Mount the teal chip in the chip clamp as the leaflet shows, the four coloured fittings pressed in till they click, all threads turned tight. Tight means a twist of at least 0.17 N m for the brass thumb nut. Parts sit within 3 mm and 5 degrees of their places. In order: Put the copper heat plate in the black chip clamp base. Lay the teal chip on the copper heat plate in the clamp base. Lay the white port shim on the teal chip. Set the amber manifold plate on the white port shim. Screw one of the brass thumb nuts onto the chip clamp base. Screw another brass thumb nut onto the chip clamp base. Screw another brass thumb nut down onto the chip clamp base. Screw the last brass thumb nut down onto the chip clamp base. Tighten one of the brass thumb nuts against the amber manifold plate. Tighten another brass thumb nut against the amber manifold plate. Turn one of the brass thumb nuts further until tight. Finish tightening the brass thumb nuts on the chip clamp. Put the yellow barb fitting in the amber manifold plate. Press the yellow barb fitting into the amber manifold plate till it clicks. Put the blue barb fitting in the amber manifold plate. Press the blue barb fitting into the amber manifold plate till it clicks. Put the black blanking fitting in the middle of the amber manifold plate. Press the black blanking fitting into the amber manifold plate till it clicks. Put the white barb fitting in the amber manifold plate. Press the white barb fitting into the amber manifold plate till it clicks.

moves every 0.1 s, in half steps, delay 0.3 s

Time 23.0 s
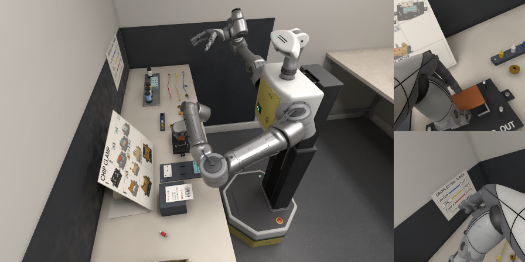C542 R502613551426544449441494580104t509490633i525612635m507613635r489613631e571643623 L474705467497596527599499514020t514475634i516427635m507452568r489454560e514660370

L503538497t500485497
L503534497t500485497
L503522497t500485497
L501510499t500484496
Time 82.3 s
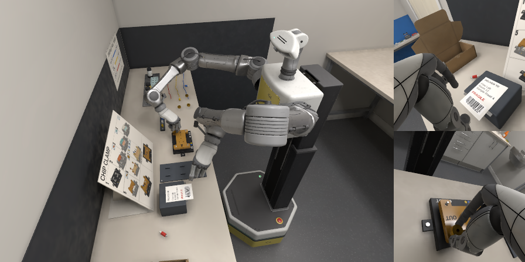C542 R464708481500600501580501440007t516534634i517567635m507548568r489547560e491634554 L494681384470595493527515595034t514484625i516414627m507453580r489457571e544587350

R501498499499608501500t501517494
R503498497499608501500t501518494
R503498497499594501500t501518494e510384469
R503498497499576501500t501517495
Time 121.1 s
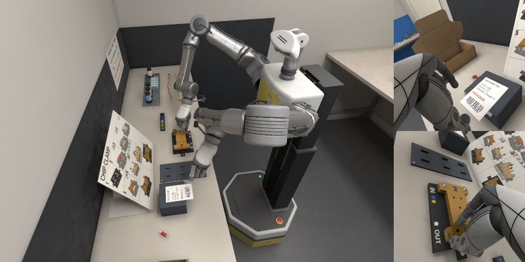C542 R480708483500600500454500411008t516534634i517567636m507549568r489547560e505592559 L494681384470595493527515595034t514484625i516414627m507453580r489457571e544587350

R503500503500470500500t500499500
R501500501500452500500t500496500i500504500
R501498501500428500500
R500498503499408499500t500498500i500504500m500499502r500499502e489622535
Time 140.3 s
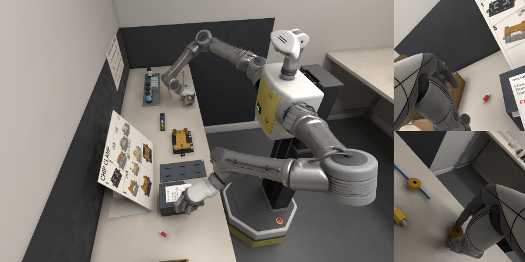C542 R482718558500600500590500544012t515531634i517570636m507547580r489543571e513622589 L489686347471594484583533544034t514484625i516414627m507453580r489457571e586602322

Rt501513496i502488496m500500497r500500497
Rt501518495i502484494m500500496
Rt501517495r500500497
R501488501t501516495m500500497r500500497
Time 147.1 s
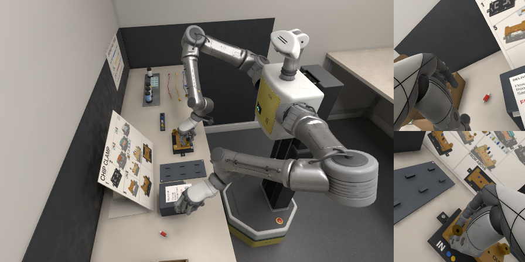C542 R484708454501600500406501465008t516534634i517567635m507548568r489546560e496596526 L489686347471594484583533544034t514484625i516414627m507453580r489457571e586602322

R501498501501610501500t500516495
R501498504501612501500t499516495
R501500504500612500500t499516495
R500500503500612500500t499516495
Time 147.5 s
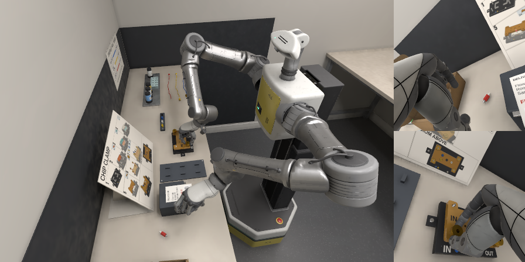C542 R484708454500600500405500533008t516534634i517567635m507548568r489546560e495600512 L489686347471594484583533544034t514484625i516414627m507453580r489457571e586602322

R500500503500612500500t499516495
R500498503500612500500t499517495e491550484
R500500503500610500500t499517495
R501500504499610499500t499517495
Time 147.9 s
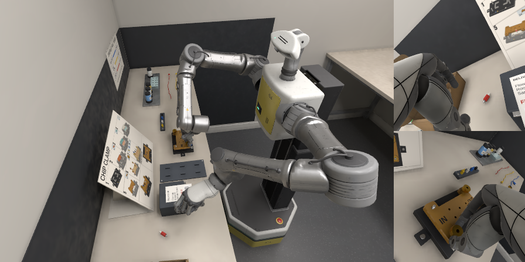C542 R484708454500600500458500591008t516533634i517566635m507548568r489546560e494609502 L489686347471594484583533544034t514484625i516414627m507453580r489457571e586602322

R501498504499612499500t499517495
R500500503497612500500t499517495
R500500503499612501500t499517495i502486496
R501498504499612501500t499517495e486528562
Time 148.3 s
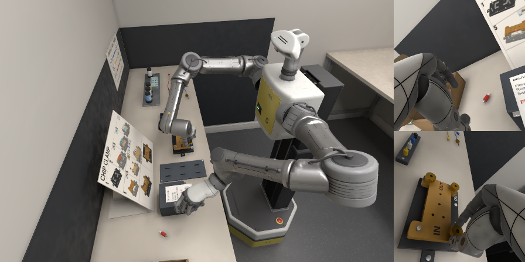C542 R484708454500600500535500594008t516533634i517566635m507548568r489546560e491619502 L489686347471594484583533544034t514484625i516414627m507453580r489457571e586602322

R501500504499612499500t499516495
R501500504497612500500t499517494
R500500506497612500500t499517494
R500500506497614500500t499517494
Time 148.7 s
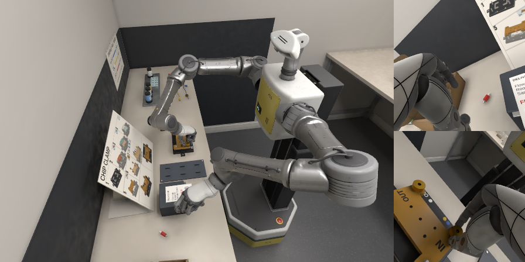C542 R484708454499600501587500550008t516533634i517566635m507548568r489546560e488627512 L489686347471594484583533544034t514484625i516414627m507453580r489457571e586602322

R501500504497614500500t499517495
R501500504499612501500t499516495e516480600
R501500504499612501500t499516495
R501500504497612503500t499516495
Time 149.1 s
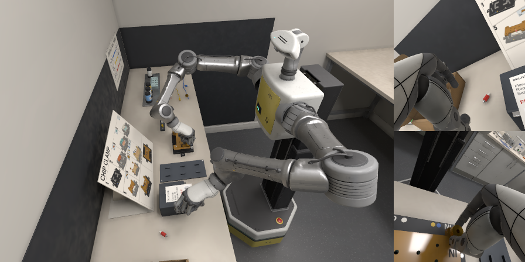C542 R484708454500600501593500463008t516533634i517567635m507548568r489546560e487629531 L489686347471594484583533544034t514484625i516414627m507453580r489457571e586602322

R501500504497614503500t499516495
R501500504497610503500t499516495i503485495
R503500503496596501500t499516495
R503498503497574503500t499516495
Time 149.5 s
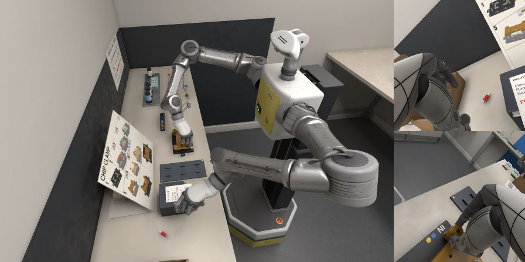C542 R484708454500600502548501412008t516533634i517567635m507548568r489546560e491622548 L489686347471594484583533544034t514484625i516414627m507453580r489457571e586602322

R501498504499544501500t499516495
Rt499516495
Rt499516495
Rt499516495
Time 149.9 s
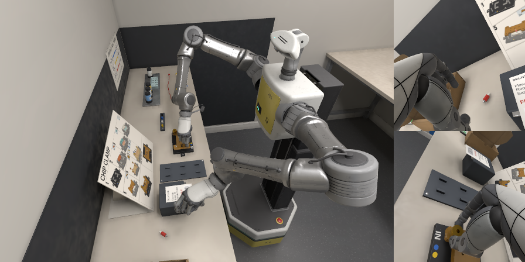C542 R484708454501600500478500402008t516533634i518566635m507548568r489546560e495601544 L489686347471594484583533544034t514484625i516414627m507453580r489457571e586602322

Rt499512497i501489497
Rt499504499i500496499
R504498504500496503500t500499500i500500499
R503498503500490503500i500501500
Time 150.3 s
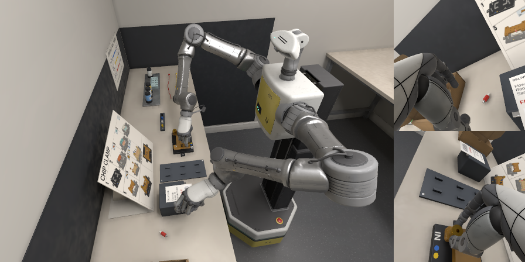C542 R484708454501600500475500403008t516534634i518567635m507548568r489546560e496598541 L489686347471594484583533544034t514484625i516414627m507453580r489457571e586602322

R503498503500484500500t500499500
R501498501500474500500t500499500i501500500
R501498501500460500500t499497500i500502500
R500498503500432500500i500503500
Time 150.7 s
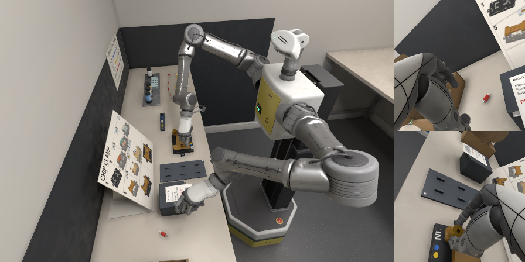C542 R484708454500600500479500402010t516532634i517569635m507548568r489546560e496598542 L489686347471594484583533544034t514484625i516414627m507453580r489457571e586602322

R500500503500404500500i500502500
R498500504499388499500t500499500i500502500m500499505r500498504
R501498501499384499500t500499500i499501500m500499506r500499506
R503498497499384499500i499501500m500500506r500499506e475546414
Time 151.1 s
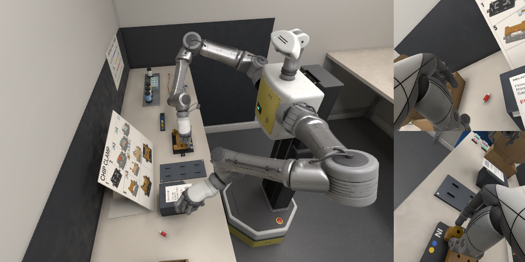C542 R484708454500600501517501401014t515529634i517572635m507548568r489546560e493612550 L489686347470594484583533544034t514484625i516414627m507453580r489457571e586602322

R504498499500384500500t500499500i499501500m500500507r500499506
R504496499503384500500m500500502r500498505
R503498500503384500500m500500502
R503498500503384500500m500500502
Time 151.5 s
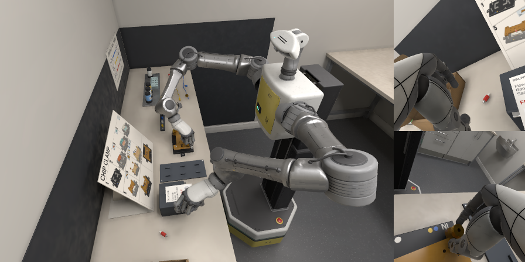C542 R484708455500600499584500445016t515529634i517573635m507547574r489545567e489628543 L489686347471594484583533544034t514484625i516414627m507453580r489457571e586602322

R503498500501384501500
R503498500501384501500m500500502
R503498500503384503500m500500502e514472413
R503498500503384503500
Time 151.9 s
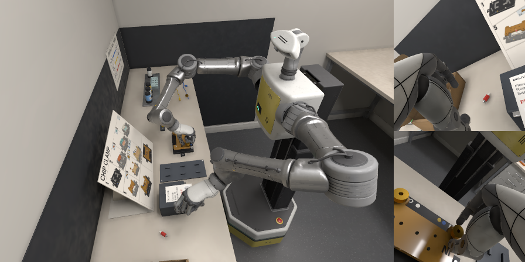C542 R484708455501600499597500524016t515528634i517574635m507547578r489543571e487630522 L489686347471594484583533544034t514484625i516414627m507453580r489457571e586602322

R503496500503384503500
R503498503501384501500e517452457
R501498501501382501500
R501496501501382501500
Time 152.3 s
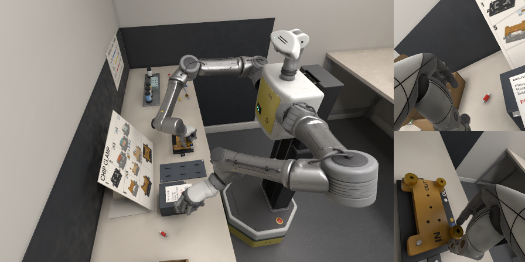C542 R484708454501600499548500588016t515528634i516574635m507547580r489543571e489625506 L489686347471594484583533544034t514484625i516414627m507453580r489457571e586602322

R501496501500384503500
R503498503500386503500
R503498503500386503500
R503496503500386500500e507452543
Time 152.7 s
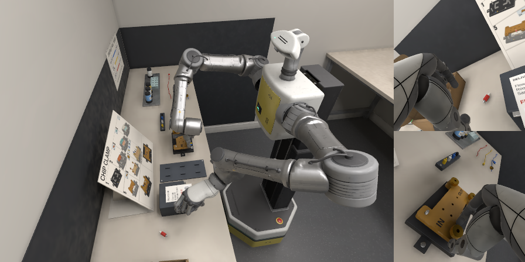C542 R484708454501600500467500595016t515528634i516574635m507547580r489543571e492615501 L489686347471594484583533544034t514484625i516414627m507453580r489457571e586602322

R501496501500386500500
R503498503500384500500
R503498503499384501500
R503498503499386499500e507476589
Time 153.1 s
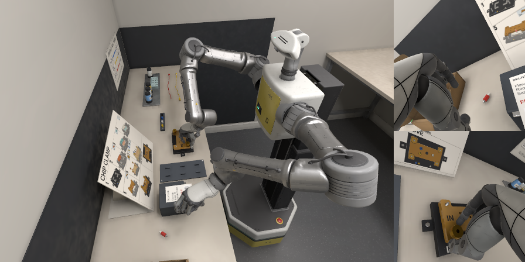C542 R484708454500600500409500540016t515528634i516574635m507547580r489543571e494604508 L489686347471594484583533544034t514484625i516414627m507453580r489457571e586602322

R503498503499390499500
R501498504497404500500e512478563
R501498504497426500500
R500496503499458499500
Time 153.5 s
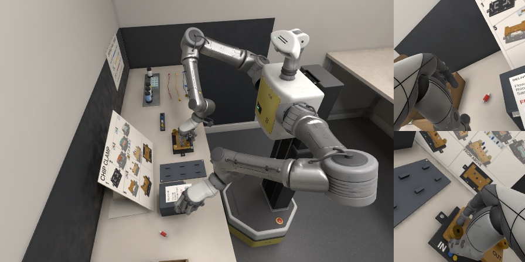C542 R484708454500600501408501460016t515528634i516574635m507547580r489543571e495598524 L489686347471594484583533544034t514484625i516414627m507453580r489457571e586602322

hold
hold
hold
Ri500498500
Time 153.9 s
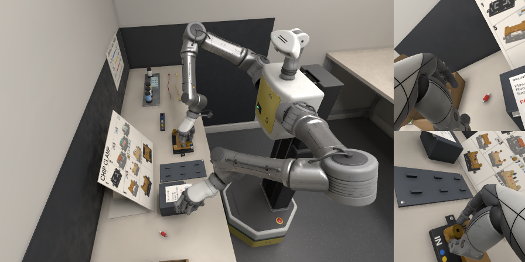C542 R484708454499600501435500424016t515528634i516574635m507547580r489543571e497593532 L489686347471594484583533544034t514484625i516414627m507453580r489457571e586602322

Rt501503501i500495500
R501500501500506500500
R503500500500512500500t501504500i500495500
R504498502499522501500t501505500i500495500
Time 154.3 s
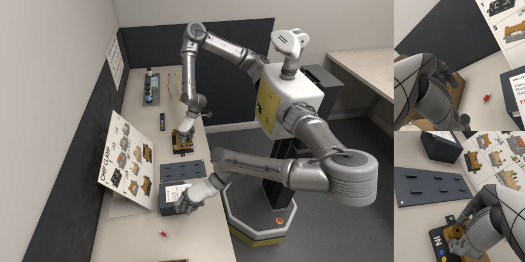C542 R484708454500600501435500424016t515528634i517573636m507547580r489543571e497593532 L489686347471594484583533544034t514484625i516414627m507453580r489457571e586602322

R503498503499534501500t500504499i500496499
R503500503500556500500t501510497i502490497m500500497r500501498
R501500501500578500500t501515495i502485494r500500497e488522451
R503500500500594500500t501516495i502484494m500500496r500500497
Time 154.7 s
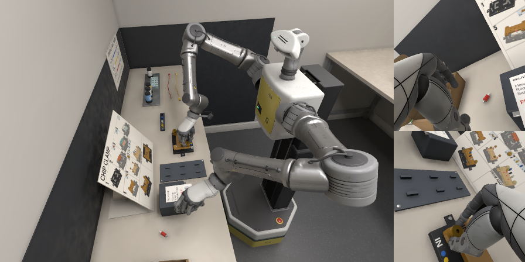C542 R484708454500600500426500432010t515532635i516569636m507547580r489543571e496595532 L489686347471594484583533544034t514484625i516414627m507453580r489457571e586602322

R503498500500604500500t501516495i502484495m500500497r500500497
R504498502501610501500t501517495m500500497r500500497e493526411
R503498503501610501500t501517495m500500497r500500497
R503498500503610500500t501517495m500500497r500501497
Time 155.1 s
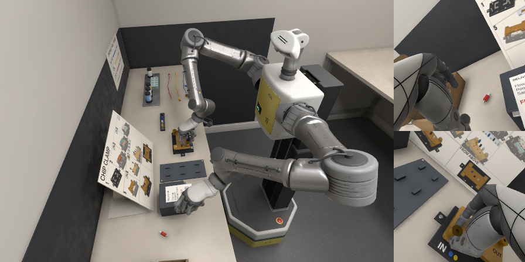C542 R484708454501600499401500483007t516533634i517566635m507547577r489543568e494599524 L489686347471594484583533544034t514484625i516414627m507453580r489457571e586602322

R501498501501610499500t501516495m500500497r500501497
R501498501500610500500t501516495m500500497r500501497
R501498501500610500500t501516495m500500497e496546463
R501498501500610500500t501516495m500500497r500501498
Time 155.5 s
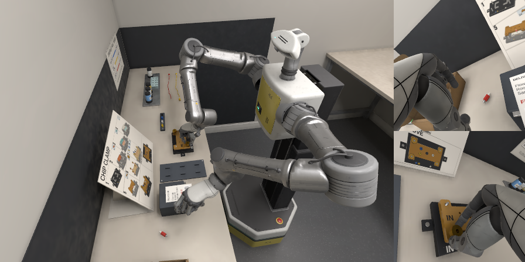C542 R484708454500600500418500557007t516534634i517567635m507547573r489544564e493606509 L489686347471594484583533544034t514484625i516414627m507453580r489457571e586602322

R501498501500610500500t501517495m499501497
R501498501500610500500t501516495r500502499
R500500503499610499500t501516495
R500498503499610499500t501516495
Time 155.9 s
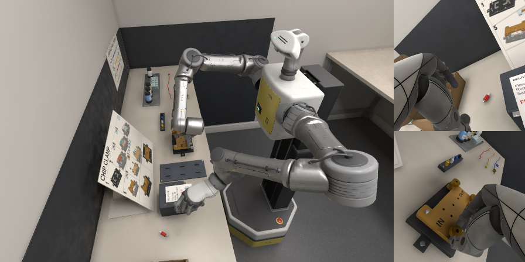C542 R484708454500600500482500598007t516534634i517566635m508547569r489545561e492615502 L489686347471594484583533544034t514484625i516414627m507453580r489457571e586602322

R500498503500610500500t501516495
R500498503500608500500t501516495e488534549
R500498503497608500500t501516495
R501498504497610500500t501516495
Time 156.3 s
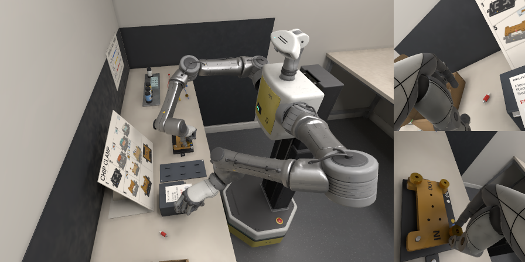C542 R484708454500600500557500582008t516534634i517567635m507548568r489547560e490625505 L489686347471594484583533544034t514484625i516414627m507453580r489457571e586602322

R501498504497610500500t501516495
R501498504497610500500t501516495
R501498504499610501500t501516495e505498599
R501498504499610501500t501516495
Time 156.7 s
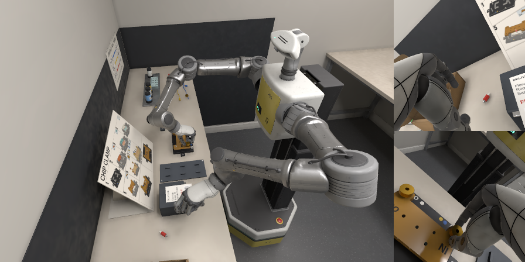C542 R484708454500600501598500518008t516534634i517566635m507548568r489547560e487631518 L489686347471594484583533544034t514484625i516414627m507453580r489457571e586602322

R501498504497610500500t501516495
R501498504496610501500t501516495
R501498504496612501500t501516495
R501498504499610501500t501516495
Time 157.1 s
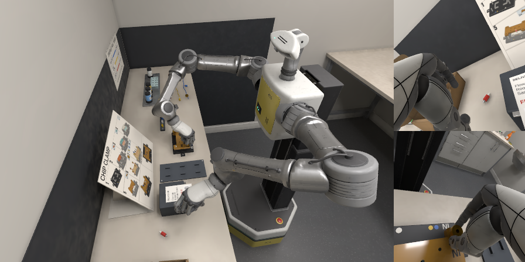C542 R484708454500600502583501444008t516534634i517567635m507548568r489547560e488630538 L489686347471594484583533544034t514484625i516414627m507453580r489457571e586602322

R503498503499606501500t500516495i503484494
R504498502499594501500t500516495
R504496502497574503500t500516495
R504496504497542503500t500516495
